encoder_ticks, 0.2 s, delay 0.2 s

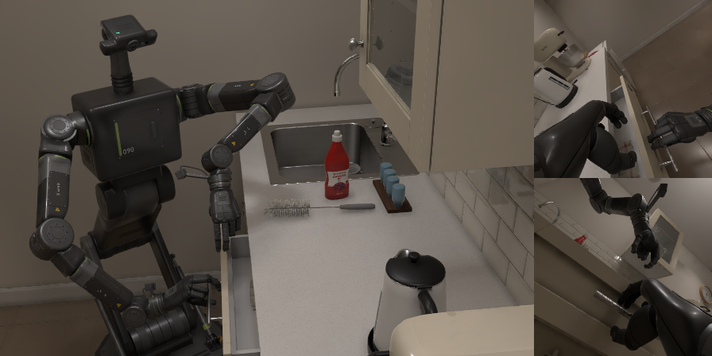R joints 54 27 -108 62 57 61 9, 497 -7 801, 45 81 -37, 19 32 93, 39, tips 15 19 124, 24 73 125, 6 74 125, -10 41 66, -21 39 60. L joints 108 26 -115 105 63 -50 73, 503 21 968, -1 -5 -100, -93 36 -1, 50, tips 15 -14 124, 24 -79 125, 6 -79 125, -10 -40 66, -22 -39 60. Torso joints 308. Base. Camera 1801 -654 1875, -75 48 -45, 56 83 -4
2657,2350,820,2751,2699,2741,2154,39,15,19,124,24,73,125,6,74,125,-10,41,66,-21,39,60,3272,2346,744,3240,2759,1484,2882,50,15,-14,124,24,-79,125,6,-79,125,-10,-40,66,-22,-39,60,308,0,0,2048

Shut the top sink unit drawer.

2668,2173,821,2554,2719,2720,2209,43,15,20,125,25,81,126,6,74,125,-10,41,66,-21,39,60,3273,2347,744,3242,2759,1484,2883,50,15,-15,124,24,-80,125,6,-79,125,-10,-40,66,-21,-39,59,307,0,0,2048
